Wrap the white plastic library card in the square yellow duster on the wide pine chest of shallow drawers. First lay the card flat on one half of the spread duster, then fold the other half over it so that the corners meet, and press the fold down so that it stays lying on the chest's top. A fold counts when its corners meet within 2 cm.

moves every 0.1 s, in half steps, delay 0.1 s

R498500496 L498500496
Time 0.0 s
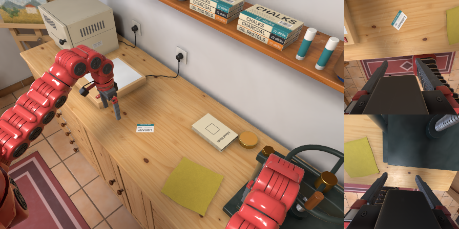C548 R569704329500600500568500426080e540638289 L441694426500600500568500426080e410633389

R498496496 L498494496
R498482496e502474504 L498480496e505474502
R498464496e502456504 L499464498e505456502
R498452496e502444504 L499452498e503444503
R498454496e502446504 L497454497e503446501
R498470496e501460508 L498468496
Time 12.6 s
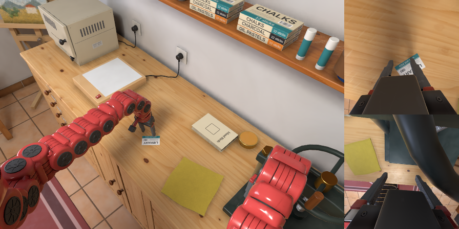C548 R569695329499600500568500426080e540629289 L475747440507599515589500455048e440668391

hold
hold
hold
L503500486496500500500
L508500473492500501500
L511502465491500504500
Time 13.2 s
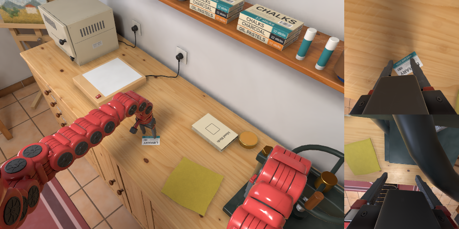C548 R569695329499600500568500426080e540629288 L475747438507599513589500454048e441668390

L510502468
L508502477
hold
L500500494
hold
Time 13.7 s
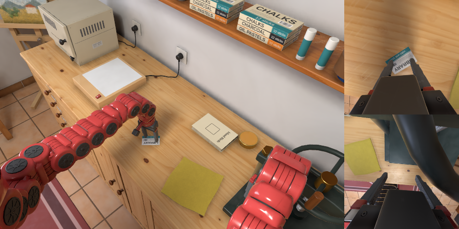C548 R569695329499600500568500426080e540629289 L478748433505599509589500454048e443668389

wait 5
L497502499
hold
hold
hold
hold
L497502499
L496504500
L494508502
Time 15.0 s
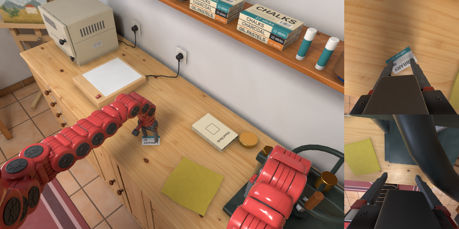C548 R569695329499600500568500426080e540629289 L477748433505599509589500455048e443668389

L496508502
L498510501
L497510499
L497512499
L497512499
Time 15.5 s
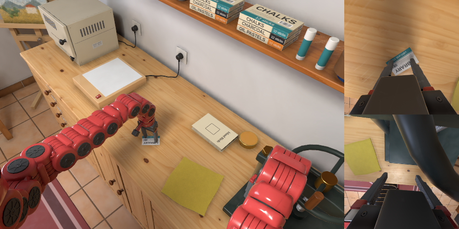C548 R569695329499600500568500426080e540629289 L477750434505599509589500454048e443669390

L497512499
L498500496
hold
L499500498
hold
